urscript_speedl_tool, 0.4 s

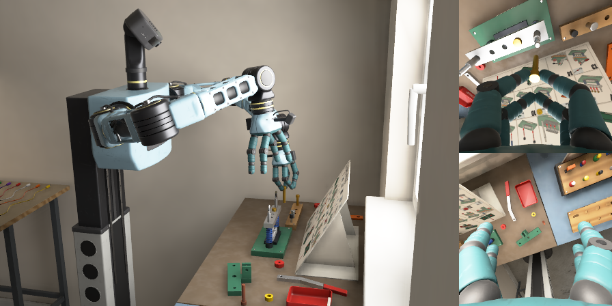R 101 389 1322, 14 98 -10, -57 0 -82, 112, tips 19 -66 131, 19 66 131, -19 66 131, -19 -66 131. L 194 599 1747, 18 98 -12, 58 0 82, 10, tips 18 12 130, 19 -14 130, -19 -7 128, -19 5 128. Base. Camera 1581, 0 26 96, 100 2 0

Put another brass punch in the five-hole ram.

speedl(in_tool([0.001, 0.001, 0.001, 0.00, 0.00, 0.00]), a=5) # right
rq_move(0) # right
set_thumb([0.000, 0.000, 0.000]) # right
set_index([0.000, 0.000, 0.000]) # right
set_middle([0.000, 0.000, 0.000]) # right
set_ring([0.000, 0.000, 0.000]) # right
speedl(in_tool([-0.013, -0.133, 0.044, -0.03, 0.00, -0.18]), a=5) # left
rq_move(255) # left
set_thumb([0.000, 0.000, 0.000]) # left
set_index([0.000, 0.000, 0.000]) # left
set_middle([0.000, 0.000, 0.000]) # left
set_ring([0.000, 0.000, 0.000]) # left
set_base([0.000, 0.000, 0.000])
